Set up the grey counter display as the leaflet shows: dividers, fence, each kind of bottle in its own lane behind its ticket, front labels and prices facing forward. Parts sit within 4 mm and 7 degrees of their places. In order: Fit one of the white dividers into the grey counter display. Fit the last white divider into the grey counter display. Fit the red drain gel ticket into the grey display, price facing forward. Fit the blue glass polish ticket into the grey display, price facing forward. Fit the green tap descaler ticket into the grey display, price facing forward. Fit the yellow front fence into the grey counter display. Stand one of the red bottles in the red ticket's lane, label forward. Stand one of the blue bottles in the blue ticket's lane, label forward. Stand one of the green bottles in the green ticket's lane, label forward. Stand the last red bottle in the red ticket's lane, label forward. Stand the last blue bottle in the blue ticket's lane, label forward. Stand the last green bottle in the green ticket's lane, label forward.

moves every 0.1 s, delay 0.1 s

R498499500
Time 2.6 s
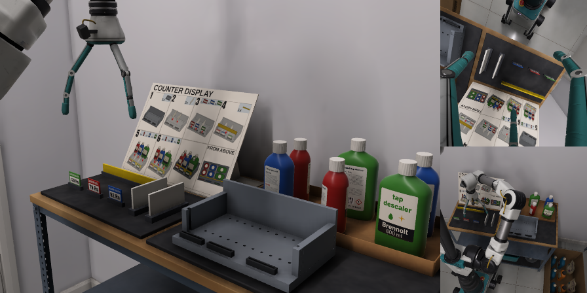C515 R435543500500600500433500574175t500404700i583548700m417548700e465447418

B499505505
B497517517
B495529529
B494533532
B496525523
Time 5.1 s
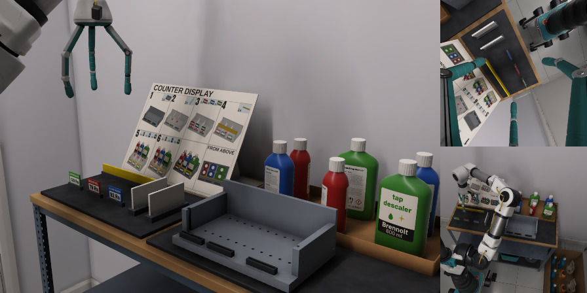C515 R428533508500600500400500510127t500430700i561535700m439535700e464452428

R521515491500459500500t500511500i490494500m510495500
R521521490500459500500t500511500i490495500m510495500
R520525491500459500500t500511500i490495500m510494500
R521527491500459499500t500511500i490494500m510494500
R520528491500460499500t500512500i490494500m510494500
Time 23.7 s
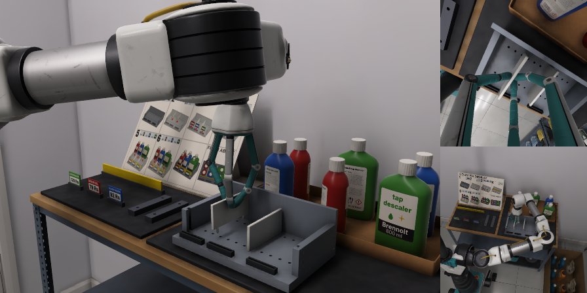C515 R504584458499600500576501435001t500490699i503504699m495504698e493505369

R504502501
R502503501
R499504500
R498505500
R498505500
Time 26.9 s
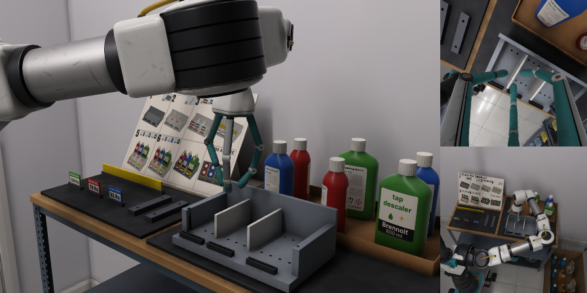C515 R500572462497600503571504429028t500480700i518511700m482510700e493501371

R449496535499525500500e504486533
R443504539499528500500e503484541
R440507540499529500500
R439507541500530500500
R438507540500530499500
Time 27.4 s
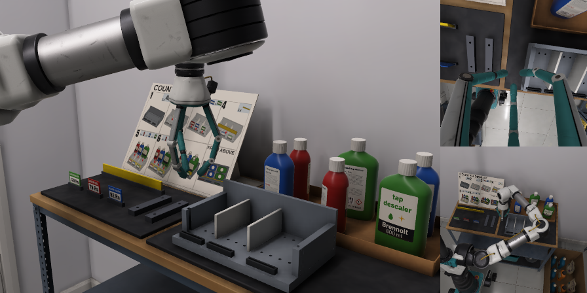C515 R476573479499600502536502407028t500480700i518511700m482510700e495494391

R439507540500531500500
R439508540499531500500e490486560
R439508541500531500500e484486564
R439507541500530500500e480486563
R439507541500530500500
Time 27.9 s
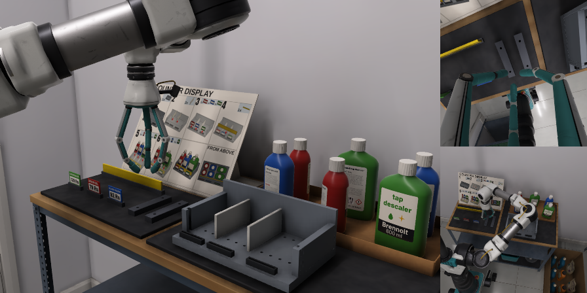C515 R449577498500600501489501401028t500480700i518511700m482510700e489487420

R440508541500531501500
R439508541500531501500
R441508539500530501500
R447509535500526500500e465498551
R456511529500522500500
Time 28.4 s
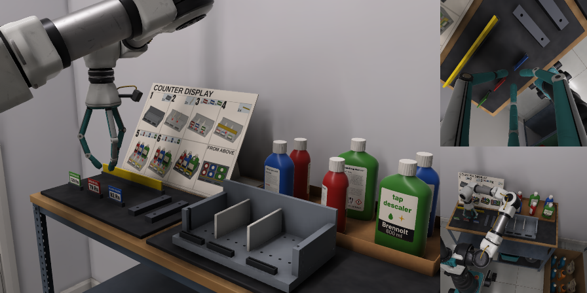C515 R424581516500600500446500416028t500480700i518511700m482510700e475484448

R470516520500515500500
R482519512501509501500
R492516505501504501500
hold
hold
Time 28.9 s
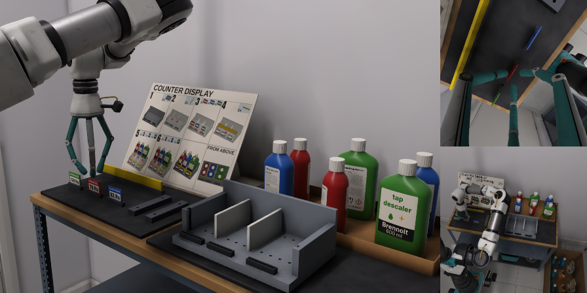C515 R416588522499600500434500424028t500480700i518511700m482510700e469487457

hold
hold
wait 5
R498508500t500506500i495497500m504497500
R497516501
R497521501499500499500t500506500i495497500m505498500
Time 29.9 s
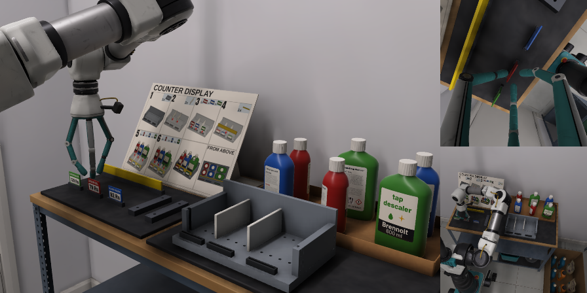C515 R416589522499600500435500424022t500483700i516509700m484509700e469488457

R498518501t500506500i495497500m505498500
R498511500t500506500i495497500m505498500
Rt500506500i495497500m504497500
Rt500506500i495497500m504497500
Rt500501500i495497500m504497500
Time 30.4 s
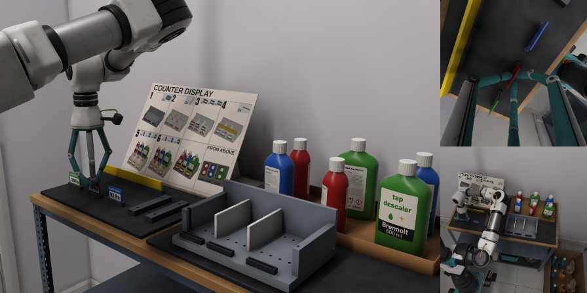C515 R415595523500600499435500424006t500492700i508505700m491505700e469491459

Rt500500499i494496499m500500499
R499500500t500507498i495496498m505497498
Rt500513496i492494496m509494496
Rt500516494i485490492m516490493
hold
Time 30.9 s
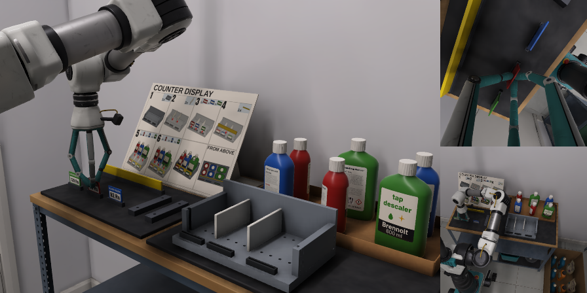C515 R415596523500600499435500424000t500494700i504504700m495505699e469491459

hold
R498491499
R499482499
R502469496
R507462491
R517464480
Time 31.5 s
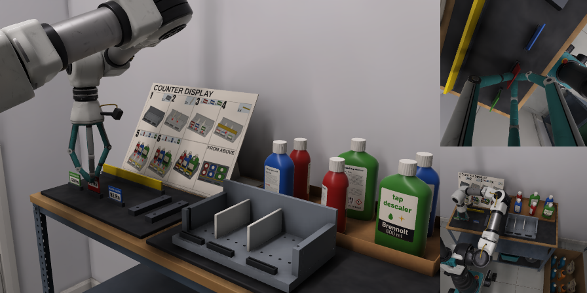C515 R416589522500600500435500424000t500494699i504505700m495505699e470486456

R527472469e523483461
R537482458t500513495i487489493
R544489450
R547493446
R548493445
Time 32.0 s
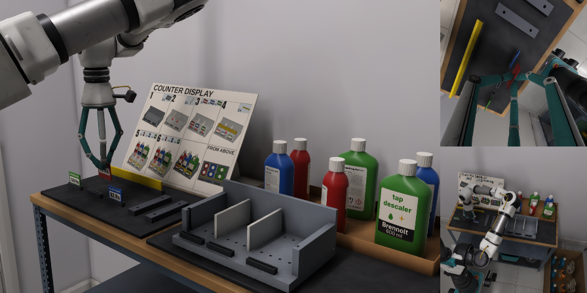C515 R431579505500600500435500424000t500494699i504505700m495505699e483482433

R548493445e527504428
R548493445e523506424
R548493445e518510423
R548493445e514516421
R548493445e508518422
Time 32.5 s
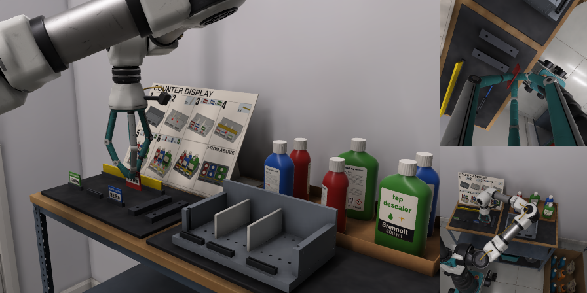C515 R453576480500600500435500424000t500494699i504505700m495505699e492485398

R548493446e503521421
R546495447e498524425
R544499450e495529431
R539509456e493529442
R533519463e493530453
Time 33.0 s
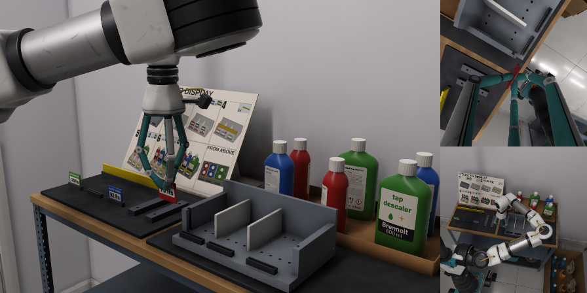C515 R474575456500600500435500424000t500494699i504505700m495505699e491496366

R522526475e495523470
R511527486i488488493e498519483
R503518495500500499500
hold
Rt500514495i486490493
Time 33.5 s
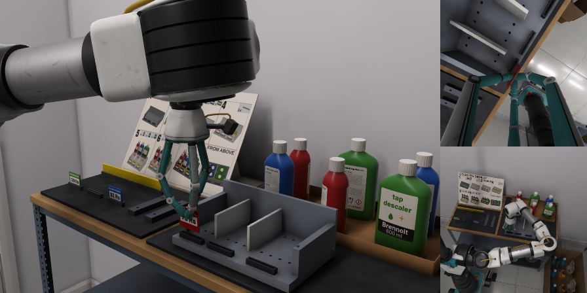C515 R482585447500600500435500424000t500494699i504504700m495505699e489503359

hold
hold
hold
R499499500
R501500502498500502500
R502501504496499503500
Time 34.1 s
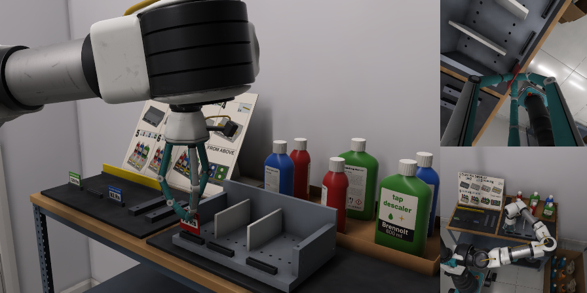C515 R482585447500600500435500424000t500494699i504505700m495505699e489503359

R502503504
R500504502
R499504499
R499504499
R499505500
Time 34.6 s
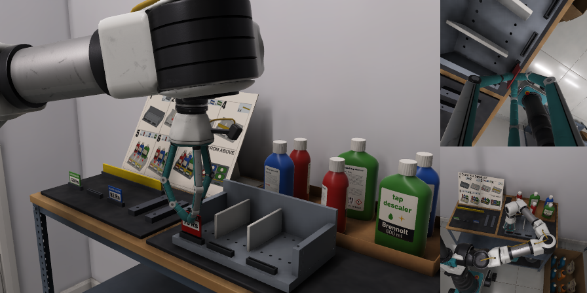C515 R483587447497600497435496424000t500494699i504505700m495505699e491503362

R499505500
R498504500
R498504500
R498505500
R499505500
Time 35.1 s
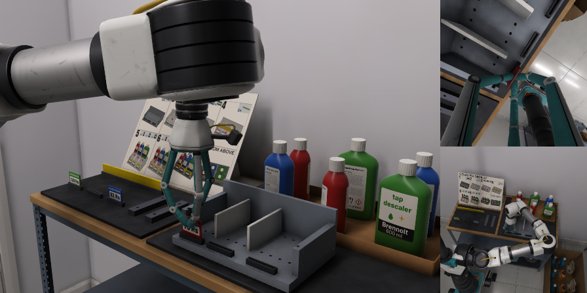C515 R483590447497600497435496424000t500494699i504505700m495505699e491504362

hold
R499499500
hold
hold
hold
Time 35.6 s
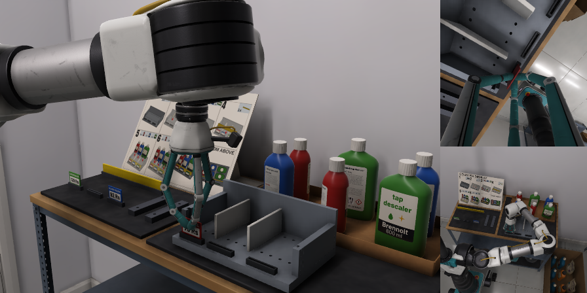C515 R483590447497600497435496424000t500494699i504505699m495505699e491504362

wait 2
Rt500497499i503502499m497502499
hold
Rt500497499i503502499m497502499
Rt500497499i504501499m496502500
Rt500495500i505502500m495503500
Rt500494501i506502501m493503501
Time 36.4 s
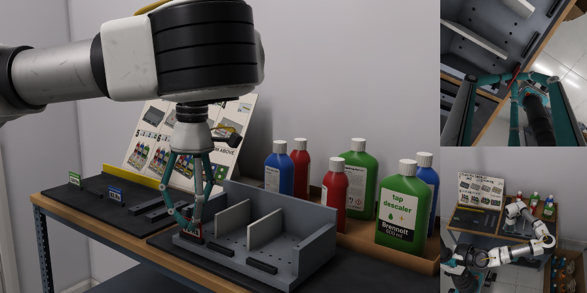C515 R483590447497600497435496424010t500489698i508507698m491508698e491504362

Rt500493502i507503502m493502502
Rt500494501i506502501
hold
hold
hold
